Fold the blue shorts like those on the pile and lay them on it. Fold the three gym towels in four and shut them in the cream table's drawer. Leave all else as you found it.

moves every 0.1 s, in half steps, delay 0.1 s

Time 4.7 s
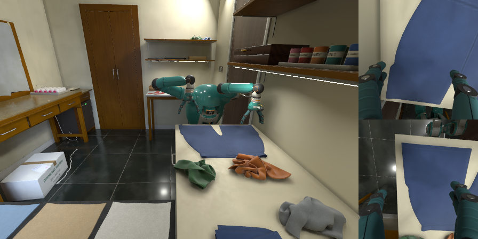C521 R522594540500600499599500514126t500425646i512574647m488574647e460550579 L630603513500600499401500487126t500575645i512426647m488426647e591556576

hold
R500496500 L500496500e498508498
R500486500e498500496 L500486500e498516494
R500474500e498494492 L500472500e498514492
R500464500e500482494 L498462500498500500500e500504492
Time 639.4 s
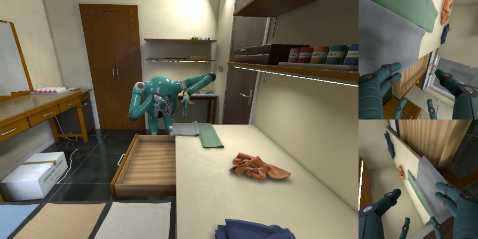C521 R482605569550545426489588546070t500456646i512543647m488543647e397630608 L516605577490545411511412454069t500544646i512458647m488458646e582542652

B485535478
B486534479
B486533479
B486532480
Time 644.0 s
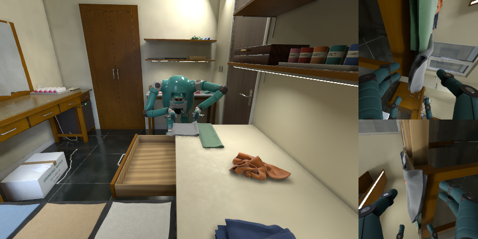C521 R498638594526520406501598521086t500448646i512551647m488551647e417645681 L537633595468520408499402479076t500547646i512454647m488454646e612573645

R513498454 L489502452
R513498452 L489504448e480494485
R511500454 L491504452e480492485
R511500458 L493504458
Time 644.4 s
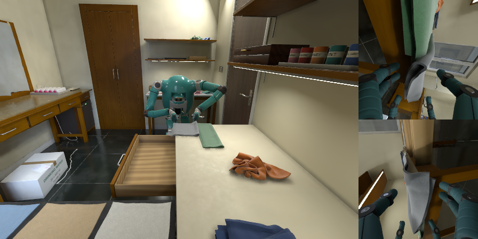C521 R501637585526520406501598521086t500448646i512551647m488551647e420643674 L534634585467520408499402479076t500547646i512454647m488454646e609572643

R509500468 L493504468
R505498480 L495502480
R502500492 L498500490
hold
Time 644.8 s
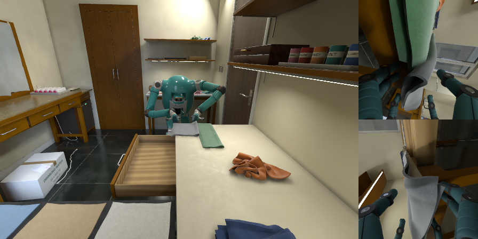C521 R502637579526520406501598521086t500448646i512551647m488551647e423641669 L533635578468520408499402479076t500547646i512454647m488454646e606572641

hold
hold
Rt500506500i500495500m500496500 L500500504t500495500i500505500m500505500
R500498502 L500500506
Rm500496500 Li500505500m500505500
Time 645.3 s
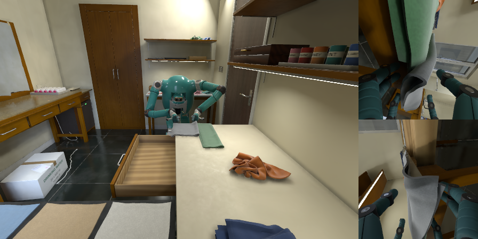C521 R502637579526520406501598521084t500449646i512550647m488550647e423641669 L533634579468520408499402479074t500546646i512455647m488455647e606572641

R500498502i500495500m500496500 L502498504t500495500i500505500m500505500
R500498502i500495500m500496500 Li500505500m500505500
R500496504t500501500i500495500m500495500 L500498502t500495500i500505500m500505500
Rt500502500i500495500m500495500 L500500502t500495500i500505500m500505500
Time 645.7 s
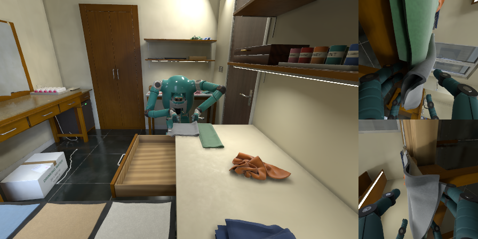C521 R503637579526520406501598521073t500454646i512543647m488545647e423641669 L533634580468520408499402479061t500540646i512462647m488462647e607572641

R500498502t500503500i500495500m500495500 L500500504t500495500i500505500m500505500
R500498502t500504500i500495500m500495500 L500500504t500495500i500505500m500505500
R500498504t500504500i500495500m500495500 Lt500495500i500505500m500505500
R500498504t500505500i500495500m500495500 L500498502t500495500i500505500m500505500
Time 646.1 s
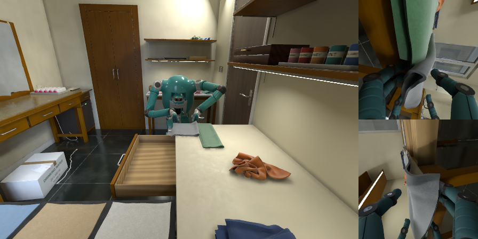C521 R502636580526520406501598521064t500457646i512538647m488539647e423641669 L533634580468520408499402479049t500534646i512467647m488467647e607572642

Rt500505500i500495500m500495500 L500498504t500495500i500505500m500505500
R500498502t500505500i500495500m500495500 Lt500495500i500505500m500505500
R500498504t500505500i500495500m500495500 L498500502t500495500i500505500m500505500
R500498504t500505500i500495500m500495500 L498500502t500495500i500505500m500505500
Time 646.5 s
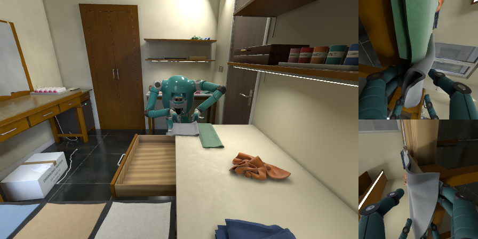C521 R502636580526520406501598521053t500463646i512532647m488534647e422641669 L533634581468520408499402479038t500528646i512473647m488473647e607572642

R500498504t500505500i500495500m500494500 L500498504t500495500i500505500m500505500
R500498504t500505500i500495500m500494500 Lt500495500i500502500m500505500
R500498504t500506500i500495500m500494500 L500498502t500495500i500500499m500505500
R500498504t500506500i500495500m500494500 Lt500495500i500499500m500505500
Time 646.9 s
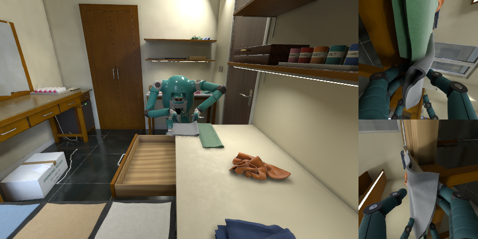C521 R502635581526520406501598521043t500468646i512527647m488528647e422642670 L533634581468520408499402479028t500523646i512477647m488478647e607571642

R500498504t500506500i500495500m500494500 L500500502t500495500i500499500m500505500
R500496504t500506500i500495500m500494500 L500500502t500495500m500505500
Rt500506500i500495500m500494500 L500498502t500495500m500505500
R500498502t500506500i500495500m500494500 L500498502t500495500m500505500
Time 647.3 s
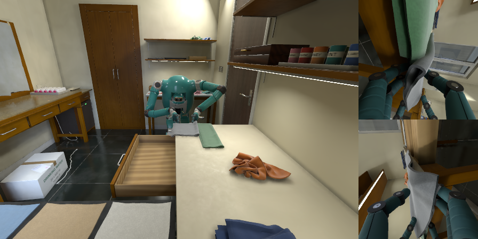C521 R502635582526520406501598521028t500476646i512521647m488521647e422642670 L533633582468520408499402479019t500516646i512476647m488484647e607571642

R500498504t500506500i500495500m500494500 L500498502t500495500m500505500
R500498504t500506500i500495500m500494500 L500500502t500495500m500505500
R500498504t500506500i500494500m500494500 L500500502t500495500m500505500
R500498504t500506500i500494500m500494500 L500500504t500494500m500506500
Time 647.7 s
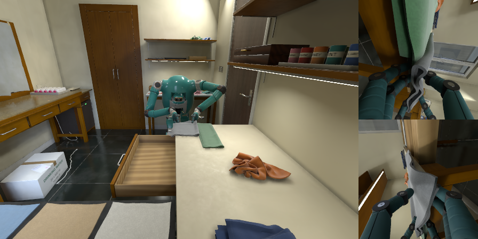C521 R502634583526520406501598521014t500483646i512515647m488514647e422642670 L533633582468520408499402479011t500511646i512476647m488489647e607571642

R500498504t500506500i500494500m500494500 Lt500494499m500506499
Rt500506500i500494500m500494500 Lt500493499m500507499
Rt500506499i500494499m500493499 L500500500t500496499i500501500m500504499
Rt500507499i500494499m500493499 Lt500486493i500509498m500512495
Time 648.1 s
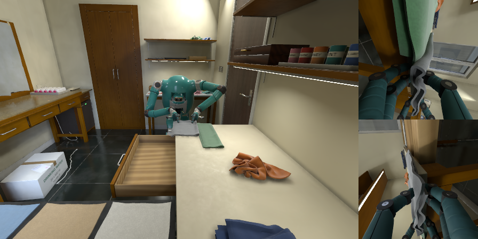C521 R502634584526520406501598521004t500488646i512510647m488509648e422642670 L533633583468520408499402479009t500509647i512476647m488490648e607571642

Rt500503499i500493499m500492499 Lt500475485i500518494m500521489
Rm500495498 Lt500468479i500523491m500527485
Ri500492499m500497498 Li500518493
Rt500511496i500493497m500492497 Lt500471481i500514494
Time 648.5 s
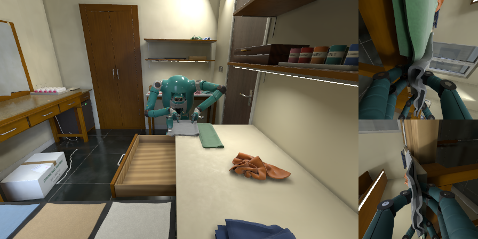C521 R502634584526520406501598521003t500487647i512507648m488506648e422642670 L533633583468520408499402479001t500506646i512486644m488490648e607571642

Rt500522489i500485492m500483492 Lm500527486
Rt500532482i500478487m500475487 L500500500
Rt500533480i500476486m500474486
Rm500475485
hold
R500496498 L500496498
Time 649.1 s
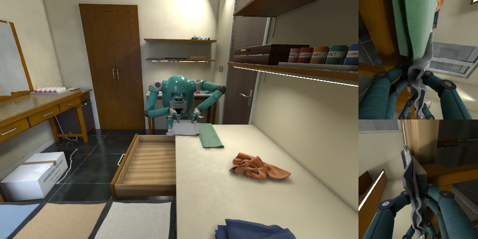C521 R502634584526520406501598521000t500489647i512506647m488505648e422642670 L533633583468520408499402479001t500506646i512486644m488490648e607571642

R500486496502500500500m500475486 L500488496504500500500
R500480496506500500500 L500482496506500500500
R500480496506500500500 L500482496506500500500
R498480494506500500500 L500482494506498500500
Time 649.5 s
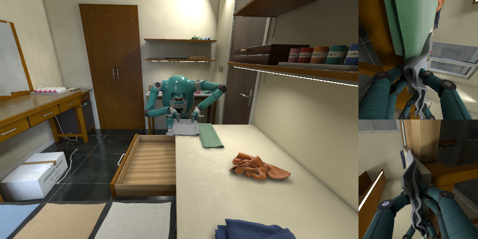C521 R503631583526523406501597524000t500489646i512506647m488505647e422641668 L533630582468523408499403476001t500506646i512486644m488490648e608569642

R498480494506500500500 L500482494506498500500e502474502
R500474492508498500500 L500478492508500500500e502468504
R500468490510500498500 L500472490510500500500e502462506
R498466488512500498500 L500466486512500500500
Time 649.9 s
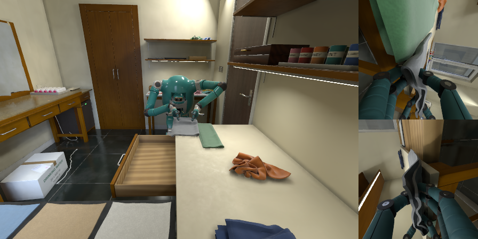C521 R502626581527528408501596529000t500489646i512506647m488505647e423638664 L533626581468528409499404471001t500506646i512486644m488490648e608563643

R498466488514500500500 L498464486512500498500
R498464486512500500500 L498464486512500498500
R498464486512500500500 L500466486512500500500
R498460482514500500500 L500462482514500500500
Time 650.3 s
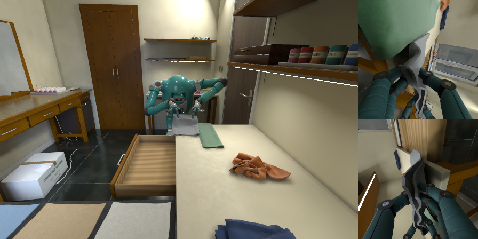C521 R502618579527536411501593538000t500489646i512506647m488505648e424633657 L533618578468536412499407463001t500506646i512486644m488490648e609554645

R499452476516500498500 L499452476518498498500
R497446472518500498500 L499446472518498498500
R495444472518500500500e523452459 L497446474518498500500
R495446472518500500500e525452461 L499446472518498500500
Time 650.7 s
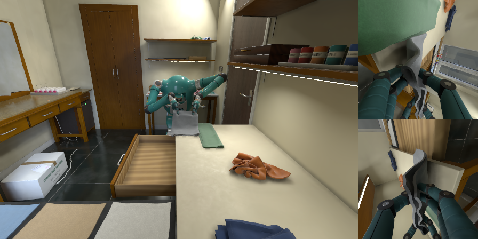C521 R502608574527547416501587549000t500489646i512506647m488505648e428625647 L532608573469547417499413451000t500506645i512486644m488490648e608543648

R497444472520500501500e523448459 L499446472520498499500
R495448472518498500500e521448461 L499450474520498499500e476450513
R495450472516498498500 L497450474516498500500e482464510
R495456472516500500500 L497456474516498500500e478468505
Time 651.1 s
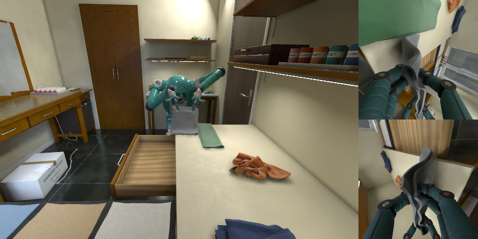C521 R501598568528557422501581559000t500489646i512506647m488505648e433613639 L531598568470557423499419441000t500506645i512486644m488490648e603530651

R495456472514500500500 L497456472516498500500e474470503
R495456472514500500500 L499458474516498500500e478480501
R495456472514500500500 L499458474514498498500e484492496
R495454474514500498500 L497458474514500498500e490506490
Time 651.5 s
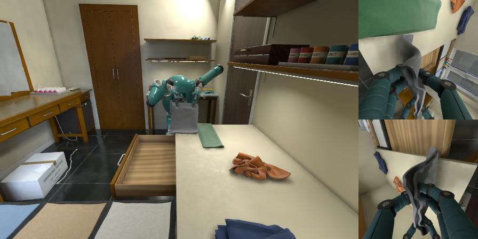C521 R500587562528566431500572569000t500490646i512506647m488505648e437602633 L530587561470566431500427431000t500505645i512486644m488490648e598524652

R495456472514500498500 L497460474516500500500e492516484
R495456472516500500500 L497458476516498500500e488516482
R495454474516500500500 L497454476516498500500
R493452474516500500500 L497454476518498500500
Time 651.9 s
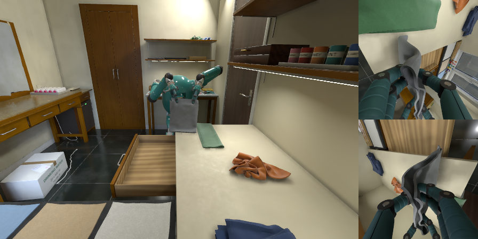C521 R499578556529574439500564577000t500490646i512506647m488506648e442589628 L529578556471573439500436423000t500505645i512486644m488490648e596527649

R493452474516498500500 L495454476516498500500
R493452474516498500500 L497454476516498500500
R493452474516500500500 L497452476516498500500
R495464480512500500500m500474485 L496464482512498500500
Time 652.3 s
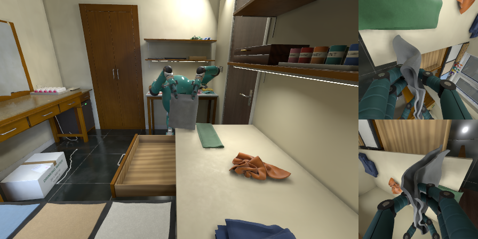C521 R498569552530580448499554584000t500490646i512506647m488506648e447573626 L528569552471580447501445416000t500505645i512486644m488490648e588528644

R496482490 L498484492
hold
L502498500500500498500
R498500500
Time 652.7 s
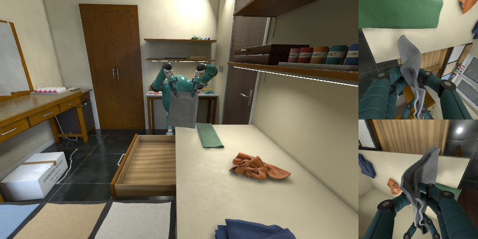C521 R498564549530583453498550587000t500490646i512506647m488506648e451563627 L528565550471583452502450413000t500505645i512486644m488490648e582529642

L500500500500500500500
hold
hold
hold
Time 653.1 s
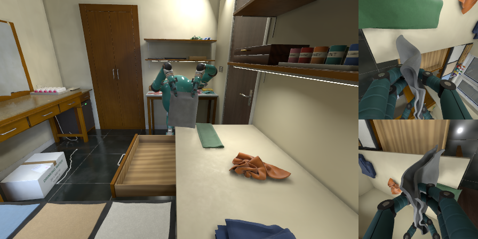C521 R498564549530583453498550587000t500490646i512506647m488506648e450564627 L528564550472583452501450413000t500505645i512486644m488490648e581529642

hold
hold
hold
hold
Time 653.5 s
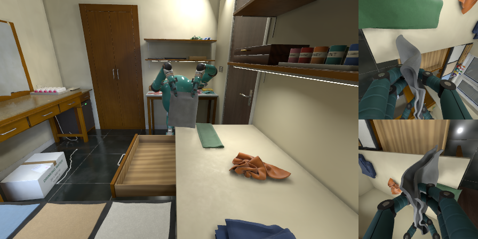C521 R498564549530583453498550587000t500490646i512506647m488506648e450564627 L528564550472583452501450413000t500505645i512486644m488490648e581529642

hold
hold
hold
hold
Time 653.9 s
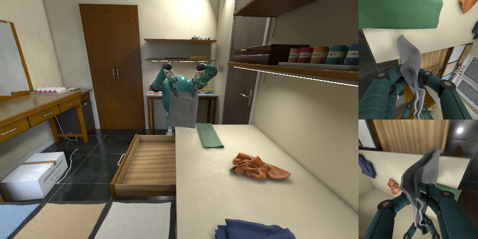C521 R498564549530583453498550587000t500490646i512506647m488506648e450564627 L528564550472583452501450413000t500505645i512486644m488490648e581529642

hold
hold
hold
hold
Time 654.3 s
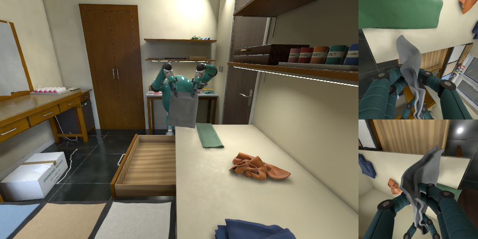C521 R498564549530583453498550587000t500490646i512506647m488506648e450564627 L528564550472583452501450413000t500505645i512486644m488490648e581529642

hold
hold
hold
hold
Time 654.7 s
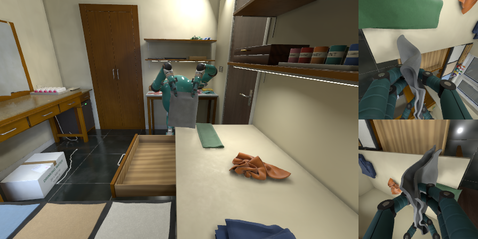C521 R498564549530583453498550587000t500490646i512506647m488506648e450564627 L528564550472583452501450413000t500505645i512486644m488490648e581529642

hold
hold
hold
hold
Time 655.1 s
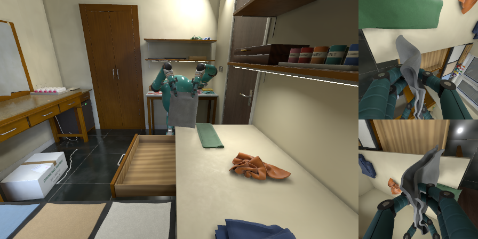C521 R498564549530583453498550587000t500490646i512506647m488506648e450564627 L528564550472583452501450413000t500505645i512486644m488490648e581529642

hold
hold
hold
hold
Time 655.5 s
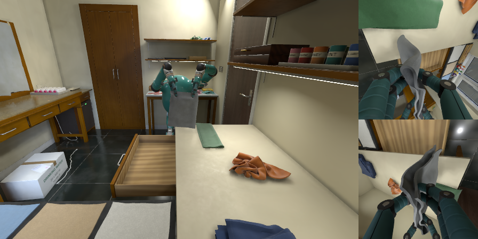C521 R498564549530583453498550587000t500490646i512506647m488506648e450564627 L528564550472583452501450413000t500505645i512486644m488490648e581529642

hold
hold
hold
hold
